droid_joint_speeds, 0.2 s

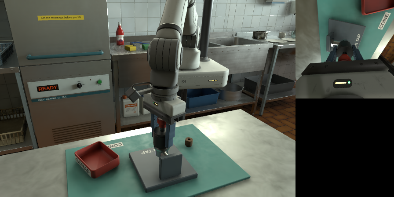R joints 23 52 71 0 57 -141, 676 -256 108, -1 0 -100, -88 -47 1, 46. Torso joints 575. Base. Camera 1156 -368 439, -90 14 -40, 15 99 1

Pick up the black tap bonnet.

[0.00, 0.02, -0.01, 0.00, -0.01, 0.00, 0.67, 0.000, 0.000, 0.000, 0.00]
